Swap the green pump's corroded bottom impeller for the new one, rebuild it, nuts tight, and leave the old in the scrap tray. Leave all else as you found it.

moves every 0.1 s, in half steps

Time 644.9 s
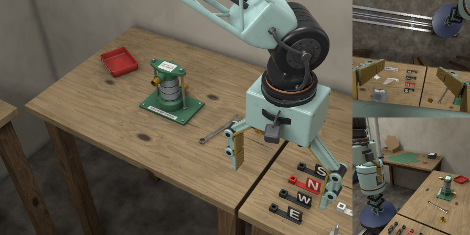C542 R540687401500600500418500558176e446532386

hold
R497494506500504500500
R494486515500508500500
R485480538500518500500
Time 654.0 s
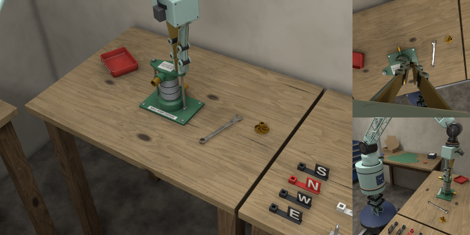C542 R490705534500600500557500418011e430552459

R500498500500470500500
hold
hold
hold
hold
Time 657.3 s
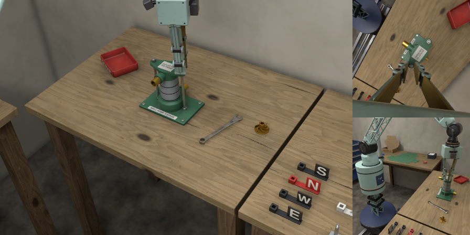C542 R490705534500600500515500599022e431552459

R500500500500582500500
R500500500500582500500
R500500500500582500500
R500500500500582500500
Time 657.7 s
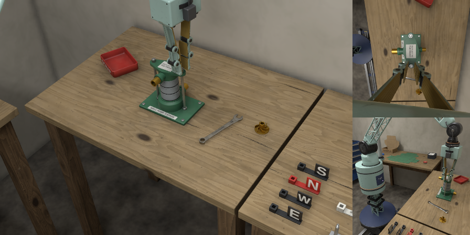C542 R490705534500600500575500566022e431552459

R500500500500580500500
R500500500500580500500
R500500500500558500500
hold
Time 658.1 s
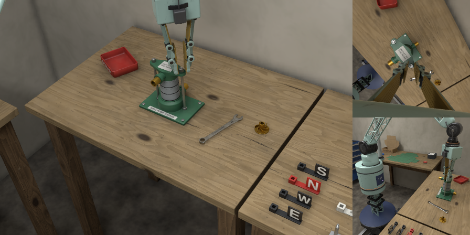C542 R490705534500600500599500517022e431552459

hold
hold
R500500500500500500500
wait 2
R500500500500500500478
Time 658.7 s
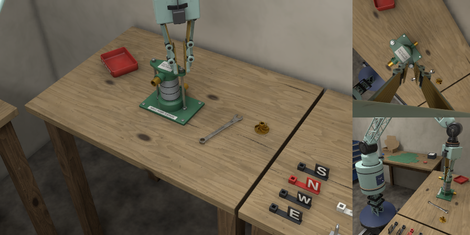C542 R490705534500600500599500515022e431552459

hold
hold
hold
hold
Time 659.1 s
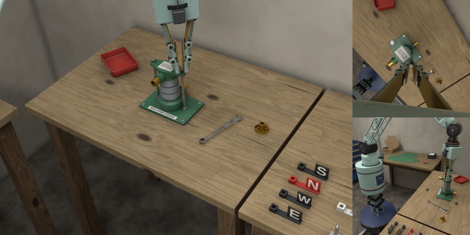C542 R490705534500600500599500515012e431552459

hold
R500500500500482500500
R500500500500448500500
R500500500500426500500
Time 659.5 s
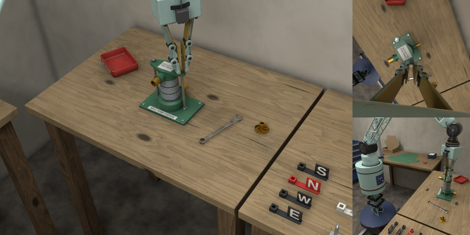C542 R490705534500600500595500532011e431552459

R500500500500418500500
R500500500500418500500
R500500500500418500500
R500500500500418500500
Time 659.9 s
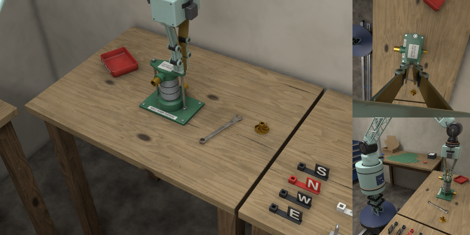C542 R490705534500600500558500581011e431552459

R500500500500418500500
R500500500500418500500
R500500500500420500500
R500500500500420500500
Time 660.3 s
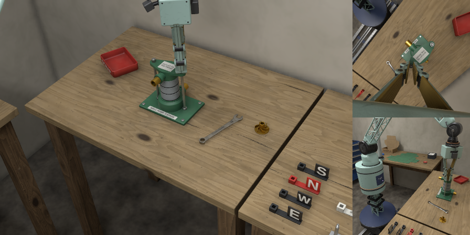C542 R490705534500600500493500600011e431552459

R500500500500418500500
R500500500500418500500
R500500500500418500500
R500500500500418500500
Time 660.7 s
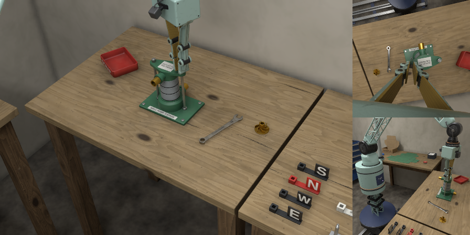C542 R490705534500600500442500582011e431552459

R500500500500418500500
R500500500500418500500
R500500500500418500500
R500500500500420500500
